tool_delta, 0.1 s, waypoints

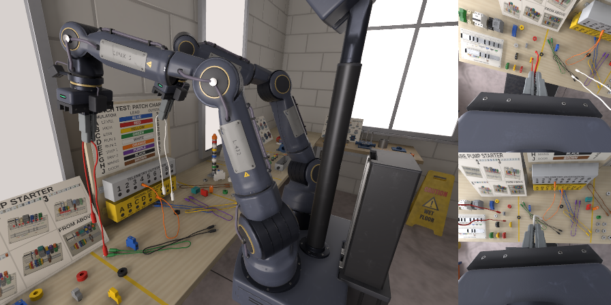R -210 126 728, -38 91 18, 43 0 90, 3. L -353 158 554, -16 99 6, 35 0 94, 3. Base. Camera 679, 1 32 95, 100 -4 0

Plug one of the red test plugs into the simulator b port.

R500501500500500500497 L500500500500500500497 B500500500
